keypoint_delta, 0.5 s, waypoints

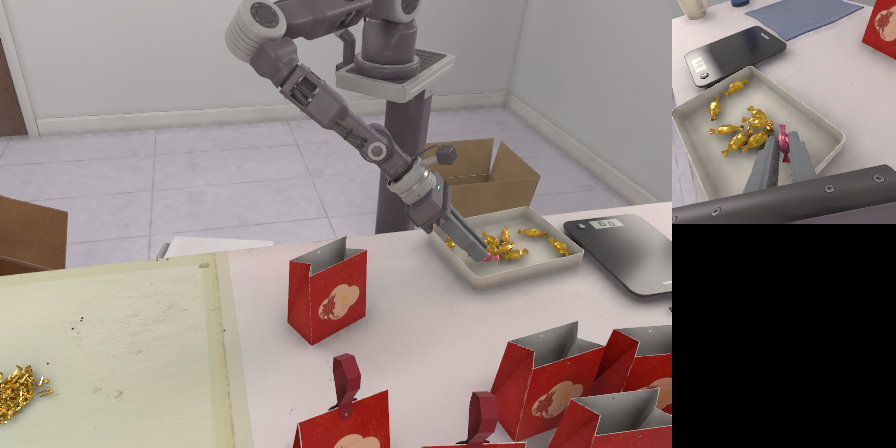R 258 549 769, 72 67 -17, -19 -5 -98, 15. Camera 581, 2 55 84, 100 -3 0

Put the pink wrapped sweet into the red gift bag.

R467414476470527494465531504
